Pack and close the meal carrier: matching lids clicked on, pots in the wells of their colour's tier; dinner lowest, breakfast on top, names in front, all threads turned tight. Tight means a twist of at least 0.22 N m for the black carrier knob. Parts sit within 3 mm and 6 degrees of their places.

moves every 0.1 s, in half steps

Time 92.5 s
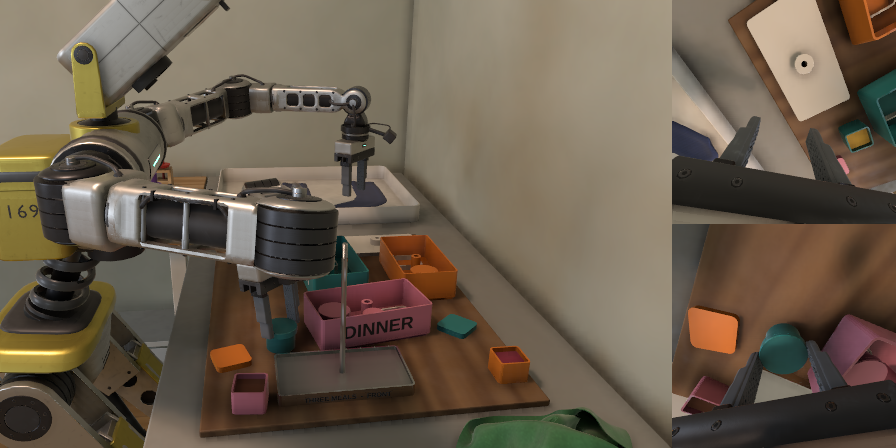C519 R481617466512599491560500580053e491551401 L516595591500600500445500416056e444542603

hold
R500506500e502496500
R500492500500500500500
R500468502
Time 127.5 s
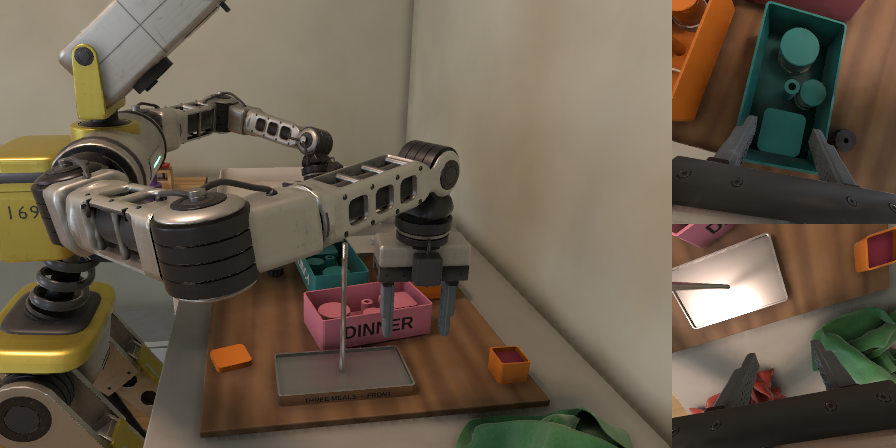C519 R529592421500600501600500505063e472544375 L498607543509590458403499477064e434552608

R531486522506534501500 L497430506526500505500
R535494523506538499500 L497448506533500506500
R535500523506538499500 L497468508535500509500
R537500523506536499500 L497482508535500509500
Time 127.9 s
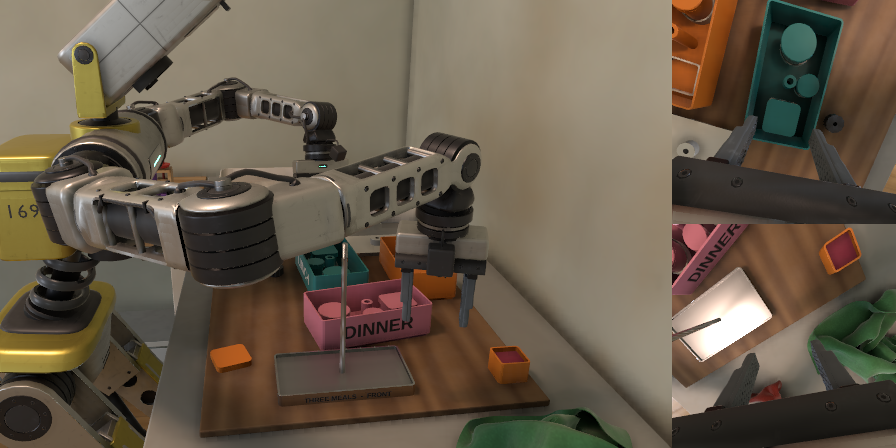C519 R536591426501600506597501478063e477543380 L497597544504598481403500477064e441543605

R535500523506536499500 L499486510533500508500
R535500523504538497500 L499490508528500506500
R537500523504538497500 L497492506522500505500
R537500523504536497500
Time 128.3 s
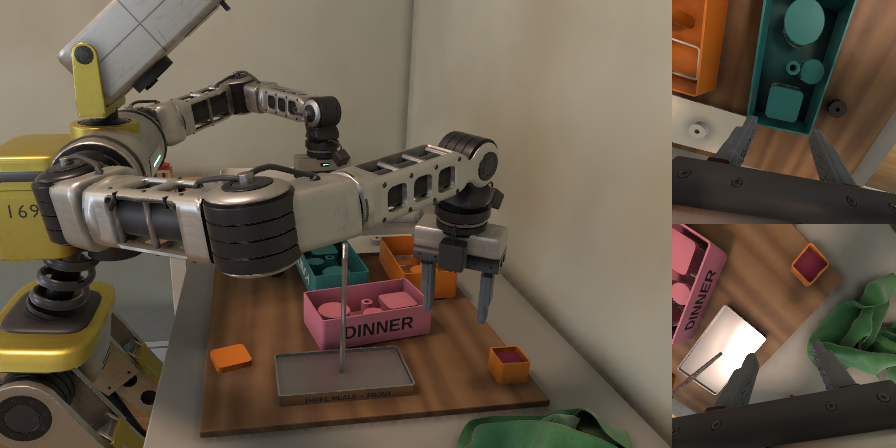C519 R544590431504599509588501452063e481543385 L496595546500600500403500477064e448539600

R537500523507536495500
R535500523505538495500
R536500521505538495500
R538500521504536497500
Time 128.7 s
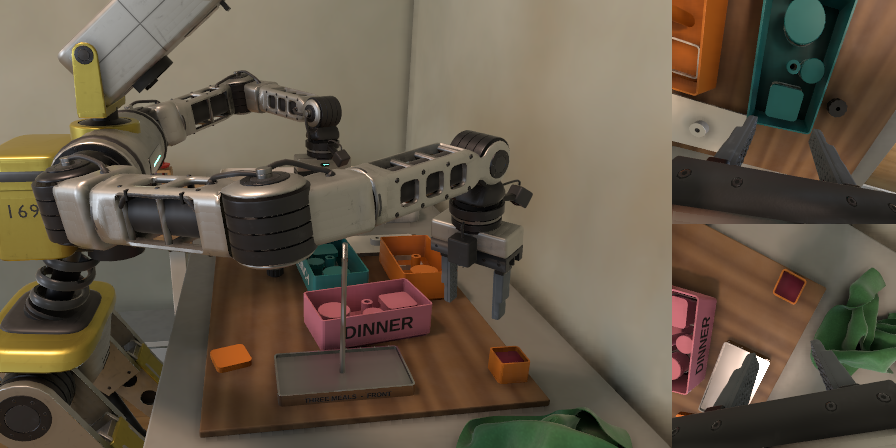C519 R552590436510599511571500429063e485543390 L496595546500600500403500477064e448539600

R538500521505536495500
R537500523503538494500
R536500521503538494500
R538500521503536494500
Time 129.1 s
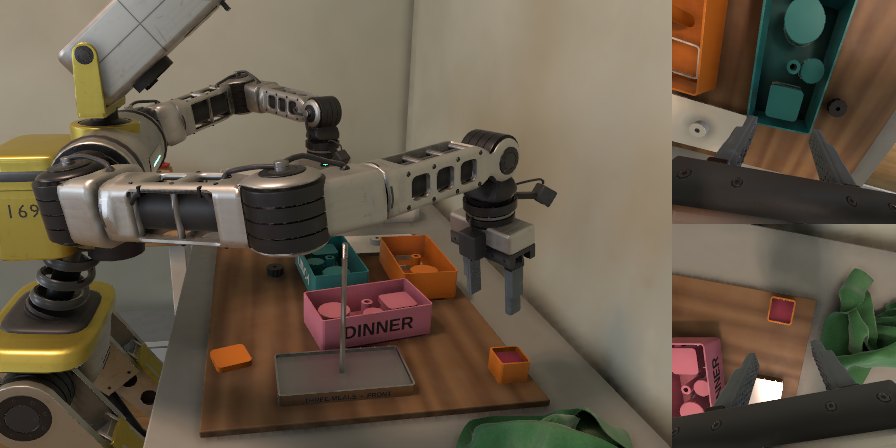C519 R560590441517598510549500413063e488543397 L496595546500600500403500477064e448539600

R538500519503536494500
R538508521503536494500
R536522521501536494500
R532550518501534494500
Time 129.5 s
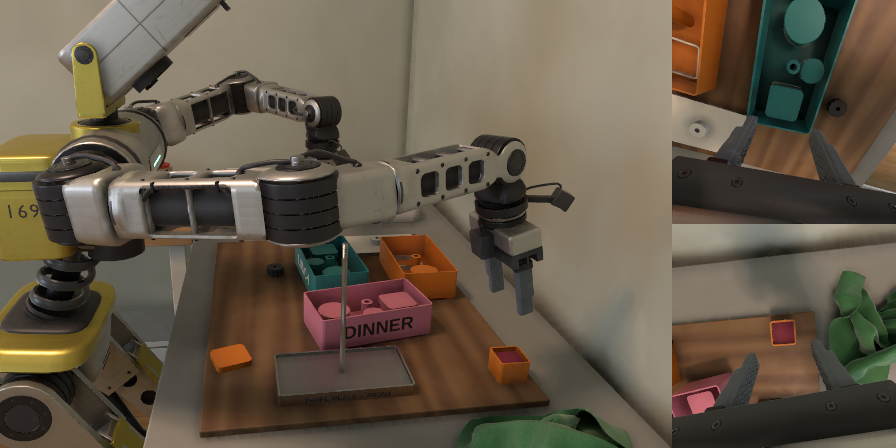C519 R567592445522597506527500404063e492544405 L496595546500600500403500477064e448539600

R527574513501528494500
R517576508501516496500
R508562503500506498500
R502534502
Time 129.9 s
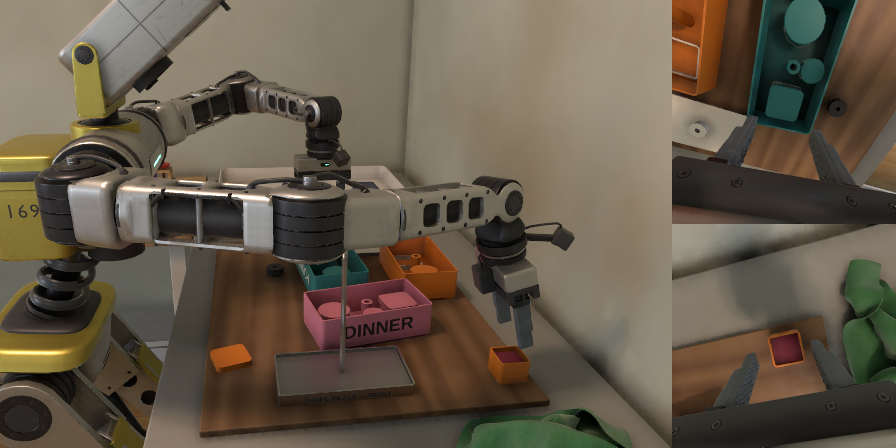C519 R570608447525597503513500401063e494550410 L496595546500600500403500477064e448539600

R500512500
hold
hold
hold
R500516500
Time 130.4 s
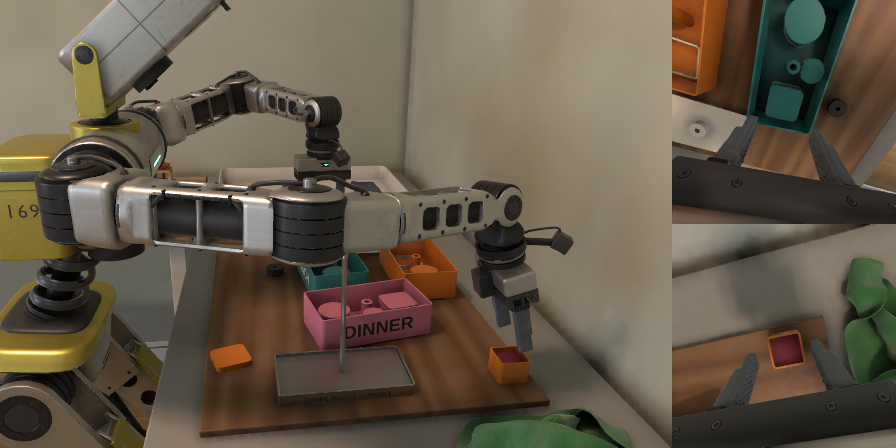C519 R570609447525597504513500401063e494551410 L496595546500600500403500477064e448539600

R500532500
R498538498
R498534498
R500532500
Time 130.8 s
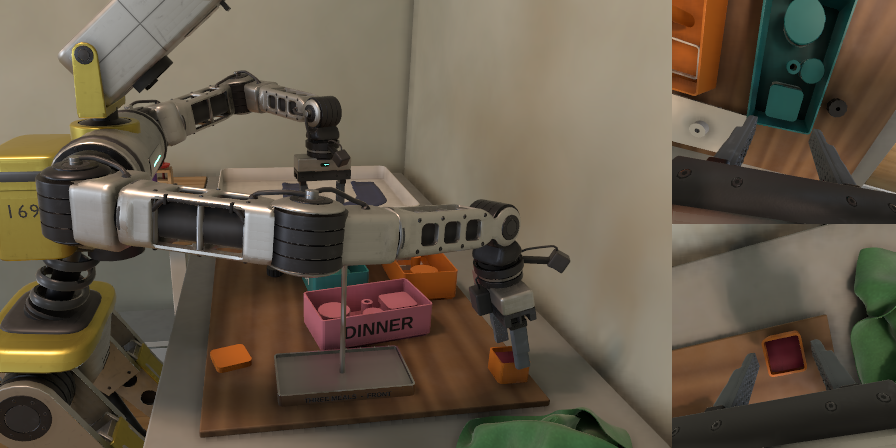C519 R570617446525597503513500401063e494554410 L496595546500600500403500477064e448539600

R500530500
R500518500
hold
hold
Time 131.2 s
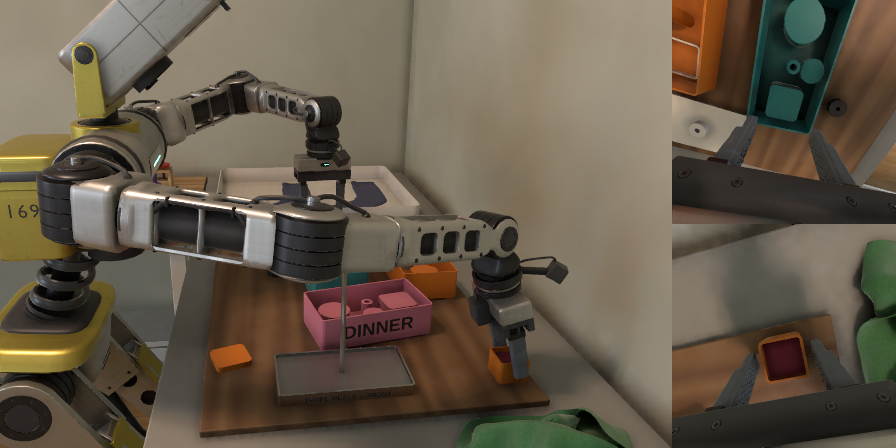C519 R570620446525597503513500401063e494556410 L496595546500600500403500477064e448539600

R500500500500502500497
hold
R500500500500500500497
hold
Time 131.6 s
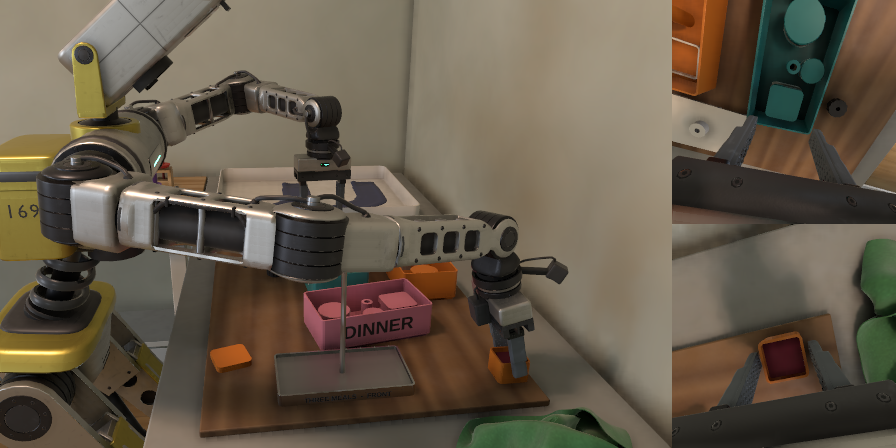C519 R570620446525597503513500401057e494556410 L496595546500600500403500477064e448539600

R500500500500500500497
hold
R500500500500500500497
hold
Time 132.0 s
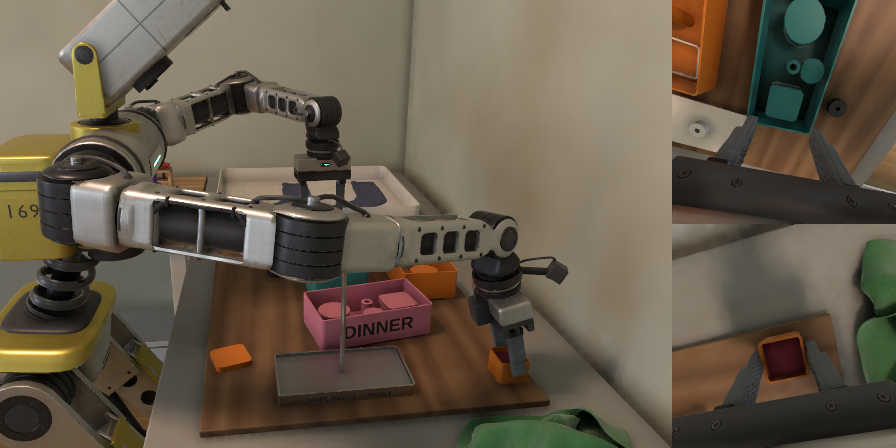C519 R570620446525597503513500401051e494556410 L496595546500600500403500477064e448539600

R500500500500500500497
hold
R500500500500500500497
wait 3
R491482507
